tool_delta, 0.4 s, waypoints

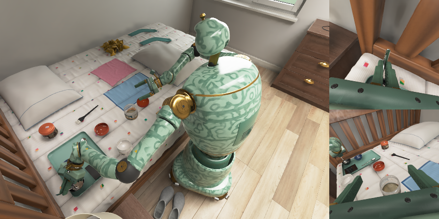R -149 712 743, -90 32 -31, -32 0 95, 110. L -447 825 194, -37 62 -70, -89 0 46, 7. Base. Camera 923, 2 76 65, 100 -2 0

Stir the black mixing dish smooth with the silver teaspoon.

R500501500 L483479495540480463493
